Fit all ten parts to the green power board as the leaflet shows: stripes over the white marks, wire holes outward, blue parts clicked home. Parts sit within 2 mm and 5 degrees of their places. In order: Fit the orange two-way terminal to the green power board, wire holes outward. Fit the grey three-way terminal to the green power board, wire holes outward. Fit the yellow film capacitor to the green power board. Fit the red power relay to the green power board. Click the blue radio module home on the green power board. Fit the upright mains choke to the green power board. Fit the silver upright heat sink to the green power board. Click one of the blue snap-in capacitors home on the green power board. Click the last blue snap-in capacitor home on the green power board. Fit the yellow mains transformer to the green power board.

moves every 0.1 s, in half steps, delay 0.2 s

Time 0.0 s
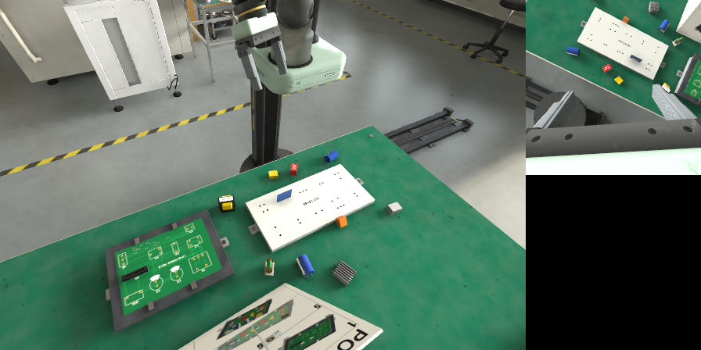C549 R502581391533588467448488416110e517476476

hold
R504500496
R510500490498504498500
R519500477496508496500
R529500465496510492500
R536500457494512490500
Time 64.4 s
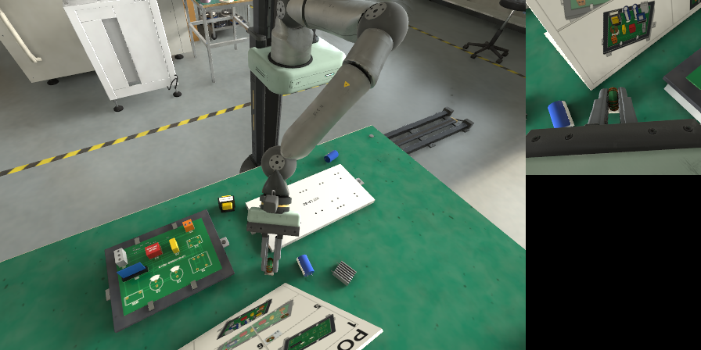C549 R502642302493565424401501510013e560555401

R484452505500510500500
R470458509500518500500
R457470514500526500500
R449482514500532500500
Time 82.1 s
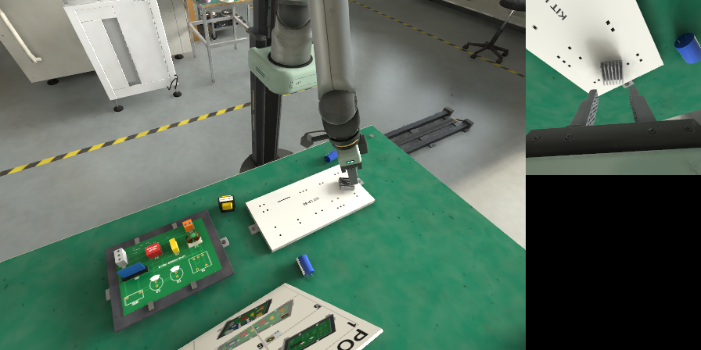C549 R559633364542591498504500600044e513508415

R502514500501500466500e411560485
R500516500499500474500e432552489
R500512500499500484500
R502506500500500492500
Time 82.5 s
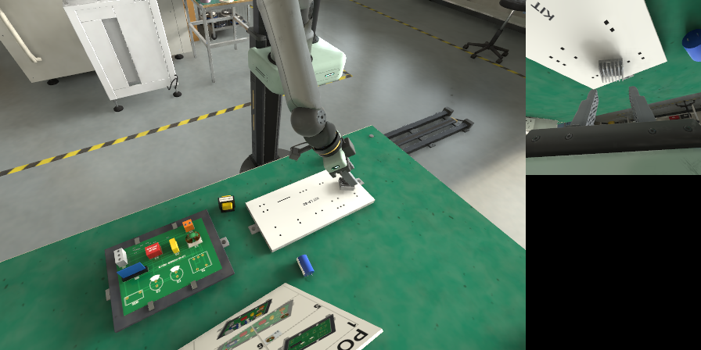C549 R559635364565576498504500600044e492518413

hold
hold
hold
R498502500500500504500
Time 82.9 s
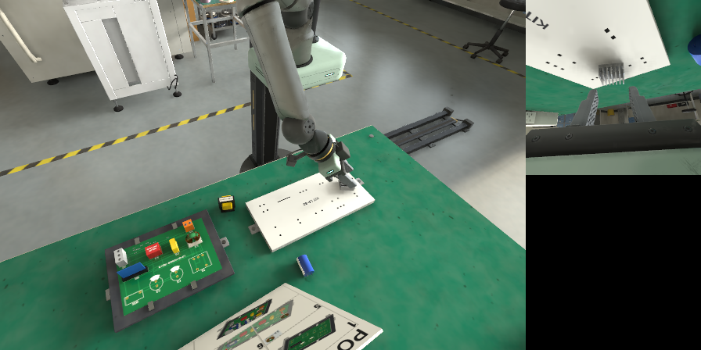C549 R559636364570571497504500600044e487523412

R496506500500502510500
R496518502500502512500
R494528502500500510500
R496526500500500506500
R500518500
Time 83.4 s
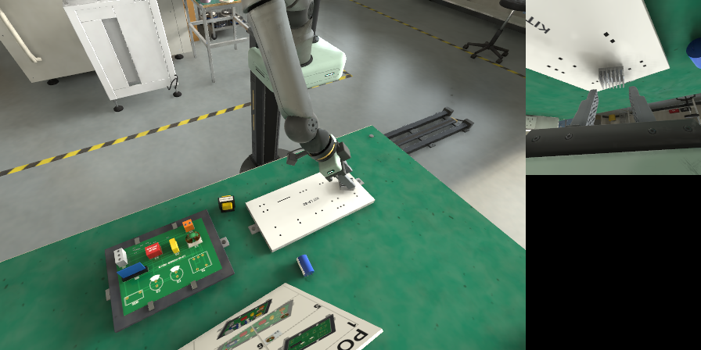C549 R558638364566575496505500600044e490522411

R500508500
hold
R500500500500500500460
R500500500500500500460
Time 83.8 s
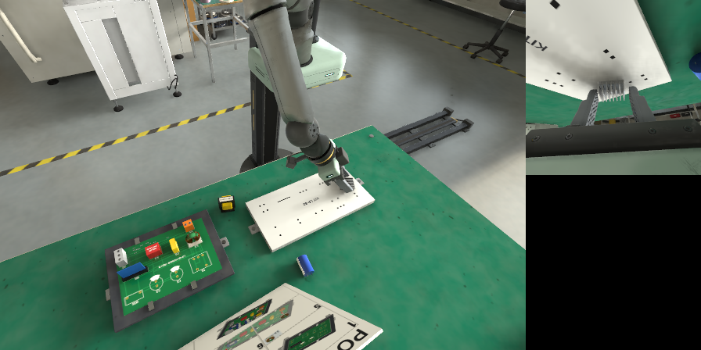C549 R558642364564576497505500600044e490524410

R500500500500500500467
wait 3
R500496500
R500488500
R500478500
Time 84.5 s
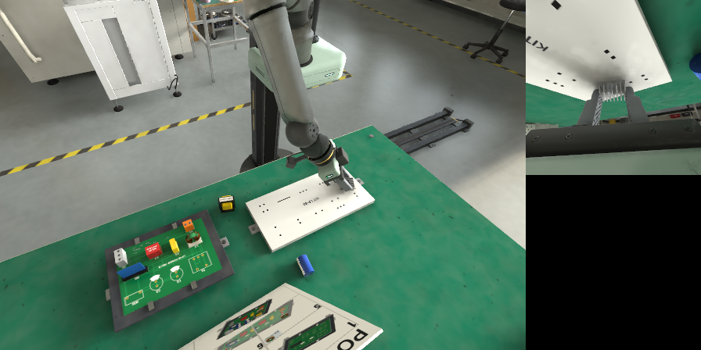C549 R558642364564576497505500600033e490524410

R500470500
R496468496500500504500
R488474490498498510500
R479486485497494520500
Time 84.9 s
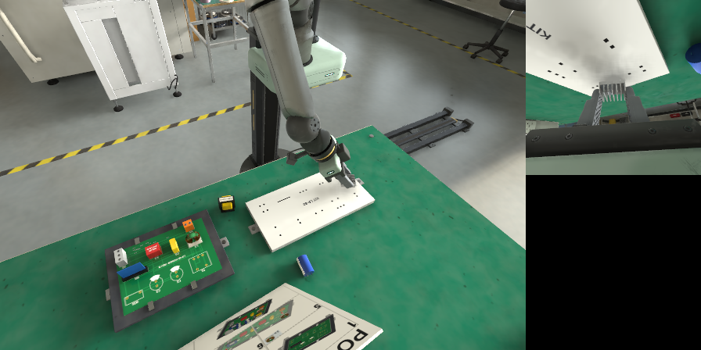C549 R558638364564577497505500600033e491520412

R471496479493492528500
R467500473491490534500
R461500472491490536500
R461500470491492536500
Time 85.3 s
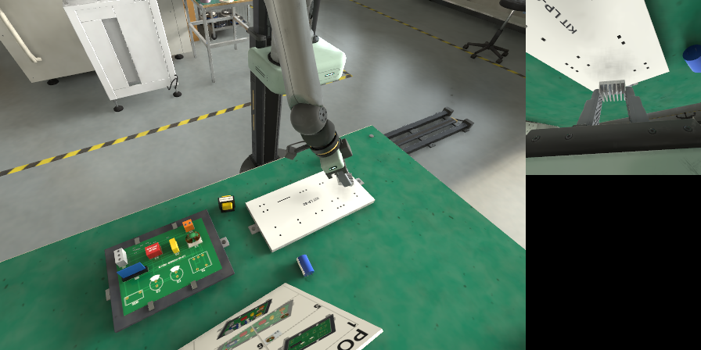C549 R554634361553585496501503600033e500513414

R461502472491492536500
R463502471491490536500
R463502471491490536500
R461500470491492536500
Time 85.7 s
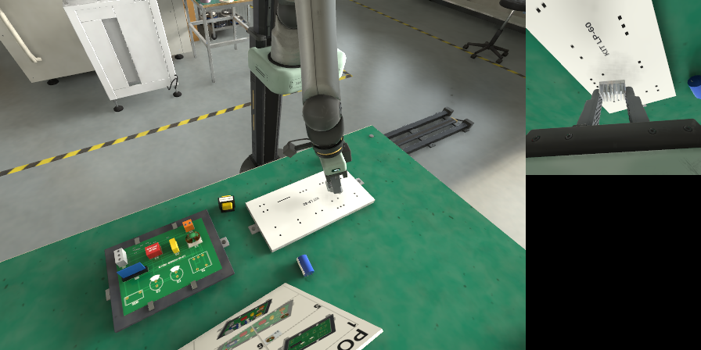C549 R545635355529595494492509599033e516509414

R461500472491492536500
R461500472491490536500
R461500472491490536500
R461502470491490538500
